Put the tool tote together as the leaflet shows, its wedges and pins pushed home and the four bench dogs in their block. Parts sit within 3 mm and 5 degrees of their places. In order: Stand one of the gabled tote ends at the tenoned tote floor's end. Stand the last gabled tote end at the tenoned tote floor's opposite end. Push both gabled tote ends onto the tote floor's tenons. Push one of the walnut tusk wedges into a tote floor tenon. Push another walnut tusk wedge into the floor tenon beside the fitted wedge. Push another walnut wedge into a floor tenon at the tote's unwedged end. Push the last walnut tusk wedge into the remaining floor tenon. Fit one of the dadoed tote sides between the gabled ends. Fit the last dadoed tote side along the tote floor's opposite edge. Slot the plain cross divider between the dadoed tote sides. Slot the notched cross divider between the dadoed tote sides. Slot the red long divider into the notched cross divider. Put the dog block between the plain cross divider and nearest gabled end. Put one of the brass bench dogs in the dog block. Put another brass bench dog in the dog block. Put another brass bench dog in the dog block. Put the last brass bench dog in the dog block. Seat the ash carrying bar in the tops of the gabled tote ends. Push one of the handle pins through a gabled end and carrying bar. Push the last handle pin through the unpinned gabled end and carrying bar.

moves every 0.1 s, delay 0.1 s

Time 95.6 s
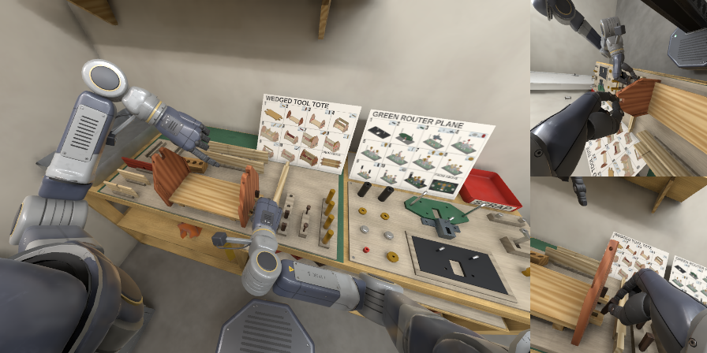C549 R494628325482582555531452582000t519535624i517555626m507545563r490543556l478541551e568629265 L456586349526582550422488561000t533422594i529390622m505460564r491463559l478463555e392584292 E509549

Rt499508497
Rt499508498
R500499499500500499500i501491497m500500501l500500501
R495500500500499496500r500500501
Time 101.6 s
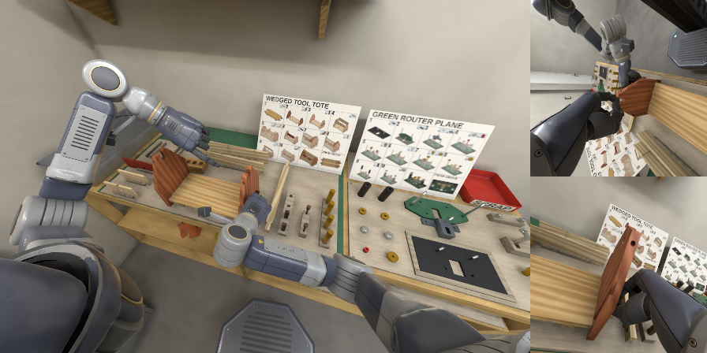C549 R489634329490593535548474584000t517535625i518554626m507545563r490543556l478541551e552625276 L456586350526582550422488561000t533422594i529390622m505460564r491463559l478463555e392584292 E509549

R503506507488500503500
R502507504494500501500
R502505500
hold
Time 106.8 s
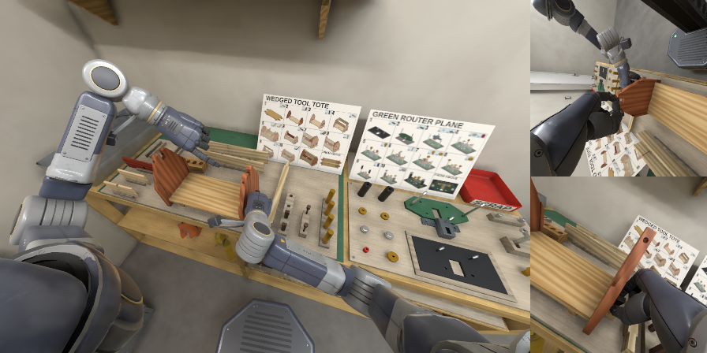C549 R489637331484594529518474595000t515536624i516555626m507545563r490543556l478541551e561628269 L456586350526582550421488561000t533422594i529390622m505460564r491463559l478463555e392584292 E509549

R502506503494500501500
Rt504516494
hold
R502501499500500500500
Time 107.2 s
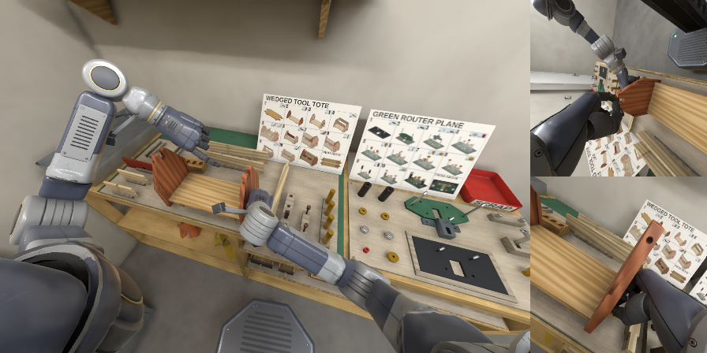C549 R489638332481597518518486597000t513536624i516555626m507545563r490543556l478541551e560627271 L456586349526582550422488561000t533422594i529390622m505460564r491463559l478463555e392584292 E509549

hold
R501501499t504515495i503484494
Rt504513496i502486495
R501500499t504511497i502488496
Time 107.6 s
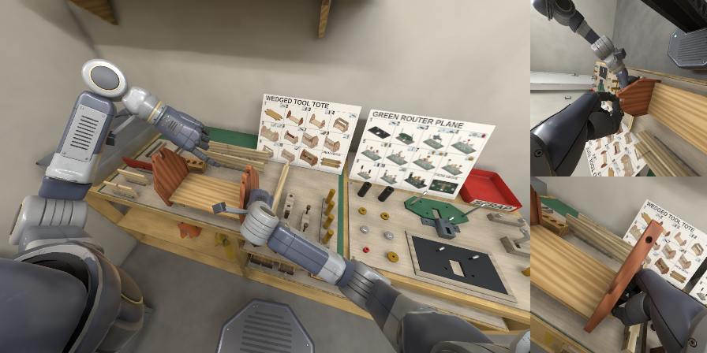C549 R489638332481597518518486597000t513536624i516555626m507545563r490543556l478541551e560627271 L456586349526582550421488561000t533422594i529390622m505460564r491463559l478463555e392584292 E509549

R502497499t504510497i502489496
R503494498501501500500t504509498i502490497
R505493495507504498500i501491497
R507495492512507496500t503509497i501492497m500500501r500500501l501500501
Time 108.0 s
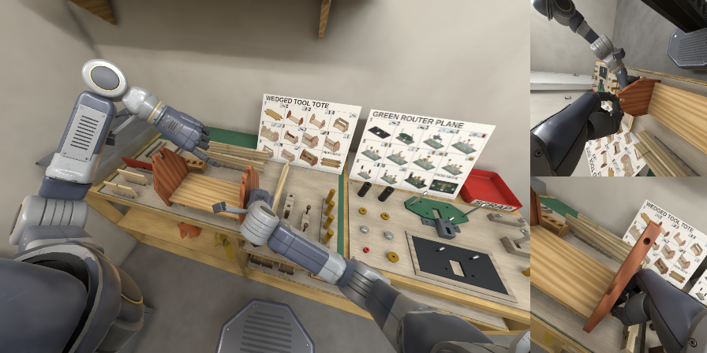C549 R489637332482597518519485597000t514535624i517555626m507545563r490543556l478541551e560627271 L456586349526582550421488561000t533422594i529390622m505460564r491463559l478463555e392584292 E509549

R508497490514509495500t502508497
R508498490515509495500m500500502
R509498491515509495500t502508498i501492498r500500501l501500501
R508498492514508496500m500499501e500502494
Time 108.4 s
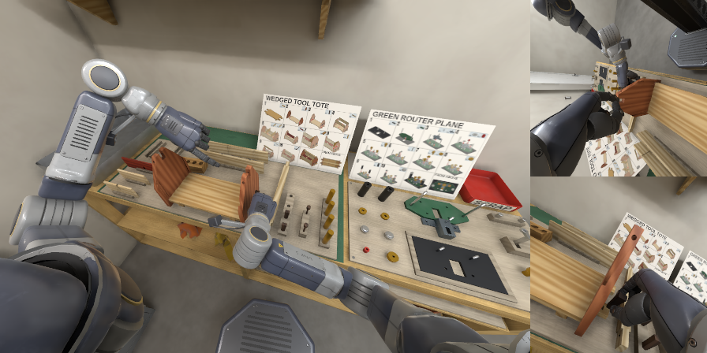C549 R493635329491592539528465589000t515535624i517555626m507545564r490543557l478541552e560629267 L456586349526582550422488561000t533422594i529390622m505460564r491463559l478463555e392584292 E509549

R505499494509505497500
Rt502507498
Rm500500501r500499501l500499501
hold
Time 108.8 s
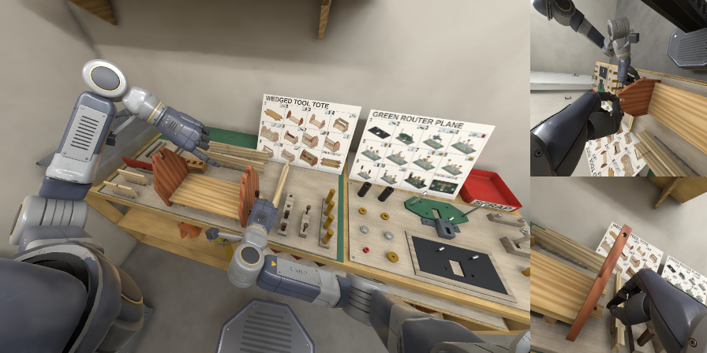C549 R495635327499586551533452581000t515535624i516556627m507544565r490543558l479541552e560630265 L456586350526582550422488561000t533422594i529390622m505460564r491463559l478463555e392584292 E509549

R500500499
R495501502499498501500
R491503504497495502500
R489504505496494503500
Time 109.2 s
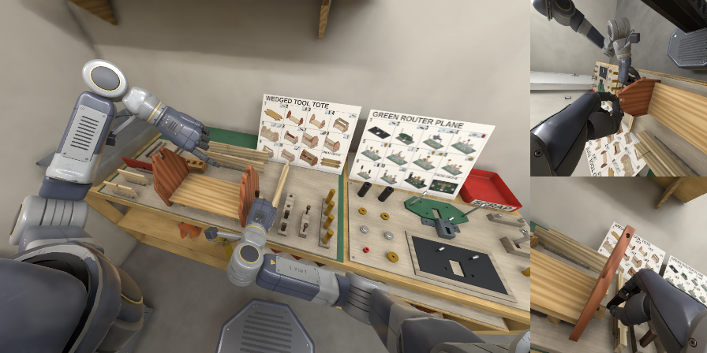C549 R493636328497587550532454583000t515535624i516556627m507544566r490542559l478540553e559630266 L456586349526582550422488561000t533422594i529390622m505460564r491463559l478463555e392584292 E509549

R489503506497495503500
R492503503498497502500
R496504500
R499503499
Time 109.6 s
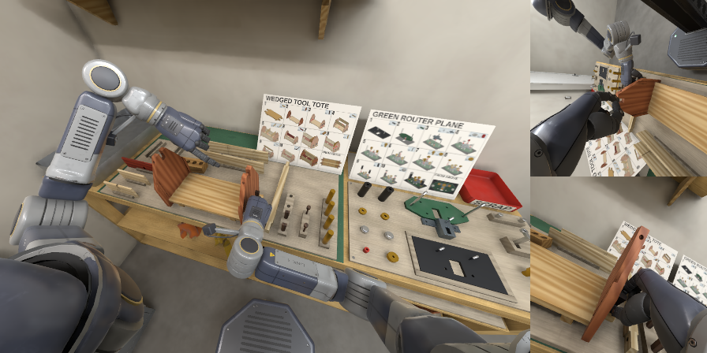C549 R489638330491589546528458586000t515535624i516556627m507544566r490542559l478540553e559629267 L456586349526582550421488561000t533422594i529390622m505460564r491463559l478463555e392584292 E509549

R500502498
hold
R501501498
R501501498
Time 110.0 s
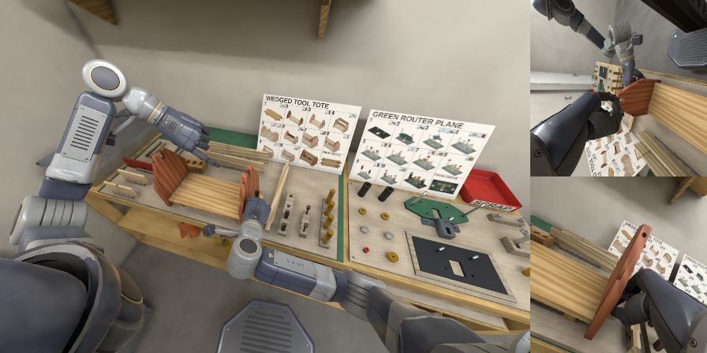C549 R488638330491589546528458586000t515535624i516556627m507544566r490542559l478540553e559629267 L456586349526582550422488561000t533422594i529390622m505460564r491463559l478463555e392584292 E509549

R500500497
R500500497
R500500497
hold
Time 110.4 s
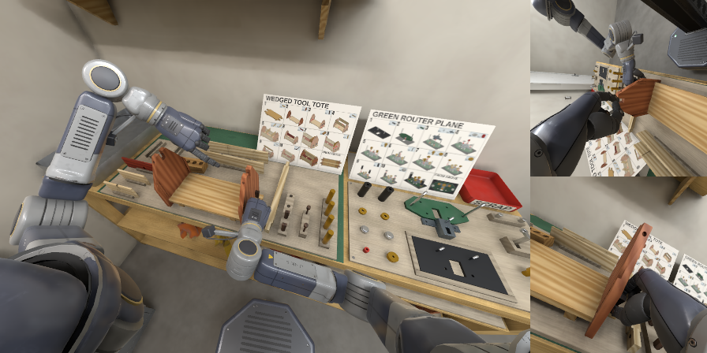C549 R488639329491588546528458586000t515535624i516556627m507544566r490542559l478540553e559630267 L456586349526582550422488561000t533422594i529390622m505460564r491463559l478463555e392584292 E509549

R501499498
hold
hold
R501499500496499501500
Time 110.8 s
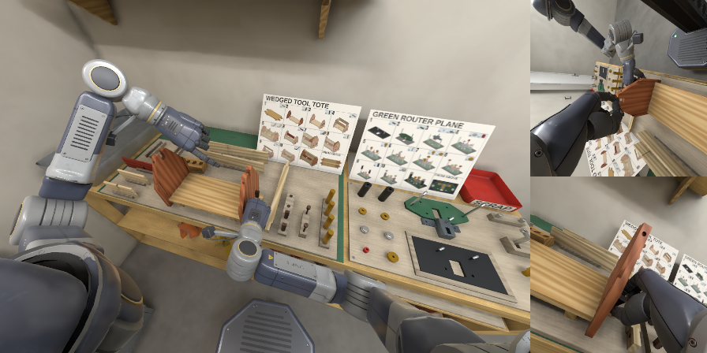C549 R488639329491588546528458586000t515535624i516556627m507544566r490542559l478540553e559630266 L456586349526582550422488561000t533422594i529390622m505460564r491463559l478463555e392584292 E509549

R501499501492499502500
R502498502491500503500
R502498502491500503500
R502499503491499503500
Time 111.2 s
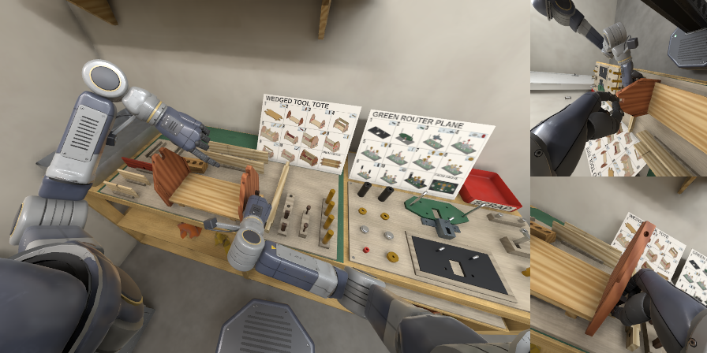C549 R489639330488593536529469591000t515535624i516556627m507544566r490542559l478540553e558629268 L456586349526582550422488561000t533422594i529390622m505460564r491463559l478463555e392584292 E509549

R502499502490499503500
R502499502490500503500
R502499502491500503500
R501500502492499502500
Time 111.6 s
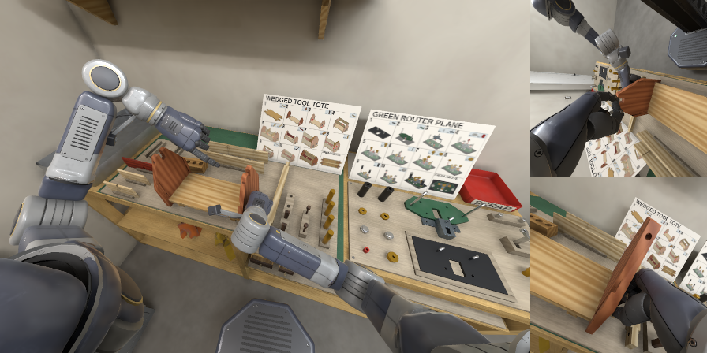C549 R489639331484596522529484594000t515535624i516556627m507544566r490542559l478540553e557627271 L456586349526582550421488561000t533422594i529390622m505460564r491463559l478463555e392584291 E509549

R501501502494499502500
R502502501497500501500
R502502500
R501501499
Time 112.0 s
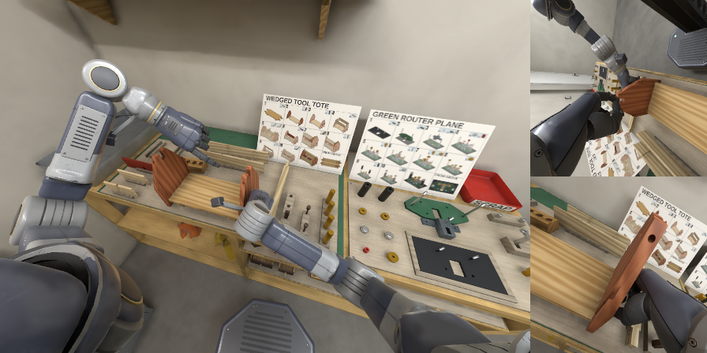C549 R489640332482597514529491595000t515535624i516556627m507544566r490542559l478540553e557626272 L456586349526582550422488561000t533422594i529390622m505460564r491463559l478463555e392584291 E509549

hold
hold
R501501499
R501503499
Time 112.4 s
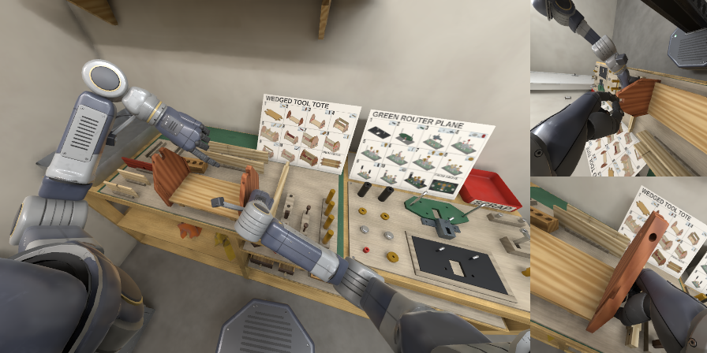C549 R489640332482597514529491595000t515535624i516556627m507544566r490542559l478540553e557627272 L456586349526582550422488561000t533422594i529390622m505460564r491463559l478463555e392584292 E509549

R501504499e503499501
R501504500
hold
hold
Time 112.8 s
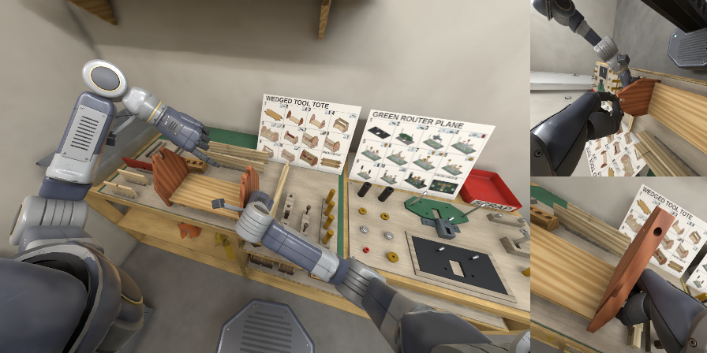C549 R489642332482597515528491595000t516535624i516556627m507544566r490542559l478540553e558627272 L456586349526582550421488561000t533422594i529390622m505460564r491463559l478463555e392584292 E509549

Rt502505499i501494498
Rt500502500i500498500
Rt500499500i500501500
Rt500498500i500502500
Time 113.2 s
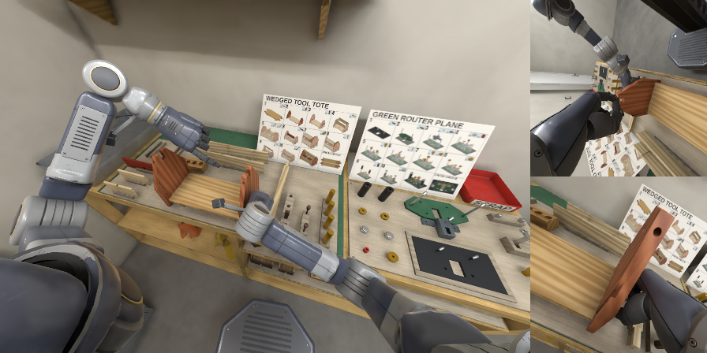C549 R489642332482597514529491595001t516535625i516557627m507544566r490542559l478540553e558627272 L456586349526582550422488561000t533422594i529390622m505460564r491463559l478463555e392584292 E509549

Rt500496500i500503500
Rt500495500i500504500
Rt500489500i499509499m500500502r500499503l500499502
Rt499492500i498507499m500501504r500498503l501498503
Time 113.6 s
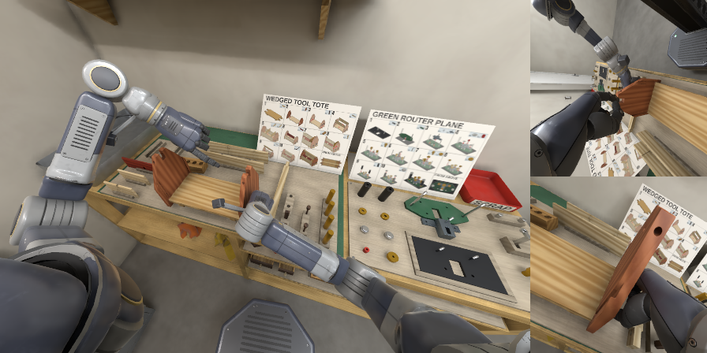C549 R489642332482597514529491595006t516531624i516560627m507544566r490542559l478540553e558627272 L456586349526582550421488561000t533422594i529390622m505460564r491463559l478463555e392584292 E509549

Rt500498500i499504499r500498504l501498503
Rt499502500m500500502r500499503l501499502
R501498498500500501500m499500502l500500502
R501495498501501505500r500500502
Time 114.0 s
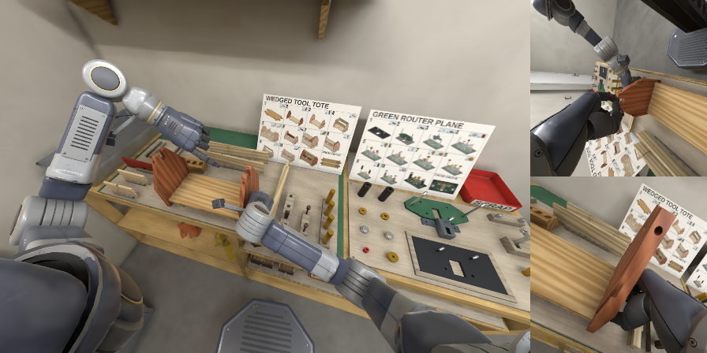C549 R489642332482597514529491595013t515527624i515566626m507545570r490539563l479538557e558627272 L456586349526582550422488561000t533422594i529390622m505460564r491463559l478463555e392584292 E509549

R501492499502502509500t500501500m500500502
R501491498502502509500m500500502r500500502l500500501
R501492498502502508500r500501501
R501495499501501505500r500501501l500501501
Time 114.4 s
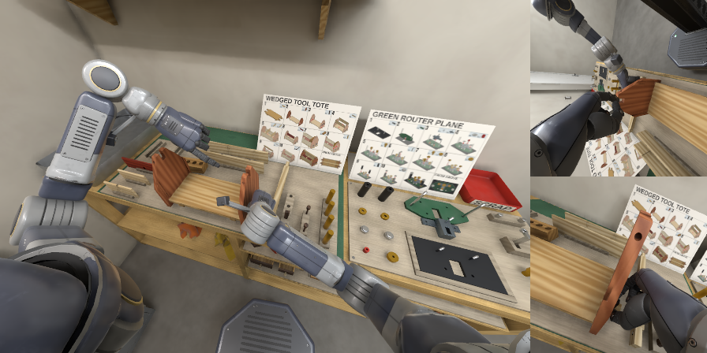C549 R489639332471594517532493594012t515528624i515566626m506545572r490539565l479538558e559628269 L456586349526582550422488561000t533422594i529390622m505460564r491463559l478463555e392584292 E509549

Rm500499501
hold
Rm500499501
Rt500504500i500495500m500500501
Rt500505500m500500501
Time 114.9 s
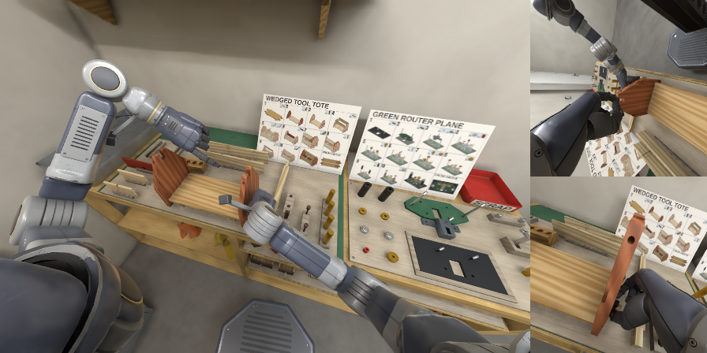C549 R489638332469593517533493594011t515528624i515566626m506544574r490540566l478539559e560629268 L456586349526582550421488561000t533422594i529390622m505460564r491463559l478463555e392584292 E509549

Ri500494500
Rt500504500i501494500
Rt500504500i501494500
Rt500504500i501494500
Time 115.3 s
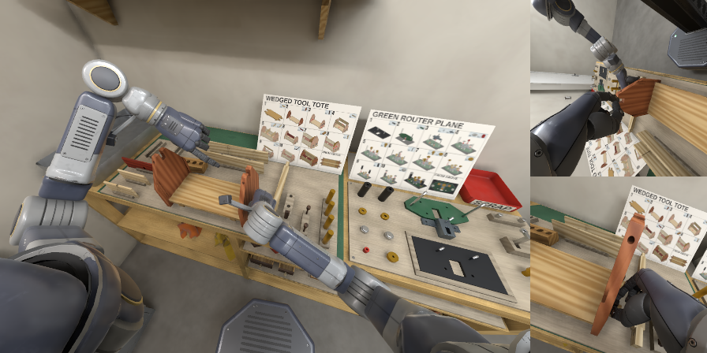C549 R489638332469593517533493594002t515534624i516558626m506544574r490540566l478539559e560629268 L456586349526582550422488561000t533422594i529390622m505460564r491463559l478463555e392584292 E509549

Rt500505500i500499500
Rt501506498i501492497m500500499
Rt501512496i502486495m500500497r500500497l501500498
Rt501516493i503481492
